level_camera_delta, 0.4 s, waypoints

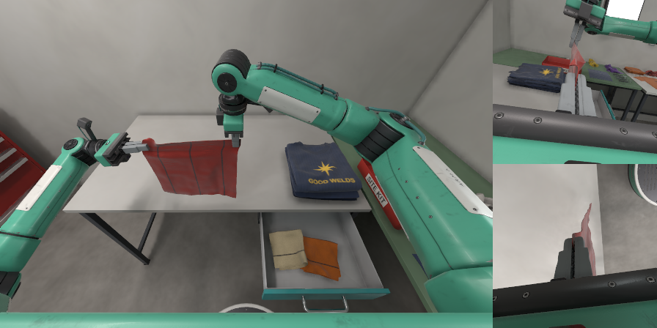R -31 341 433, 0 99 14, 1 14 -99, 2. L -310 355 430, 99 -11 1, 1 -1 -100, 2. Base. Head 0 45. Camera 1468, 0 71 70, 100 0 0

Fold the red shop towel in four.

R500500500500500500499 L499499501500500502501 B500500500 E500500
